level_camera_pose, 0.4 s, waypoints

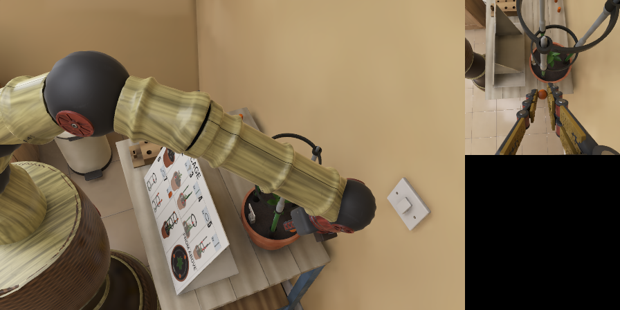R 177 791 368, -11 94 32, 94 -1 34, 19. Base. Camera 1838, 3 82 57, 100 -4 0
R544698342489594532594499534019 B500500500

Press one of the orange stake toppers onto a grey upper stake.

R544672350488594532594500534000 B500501500
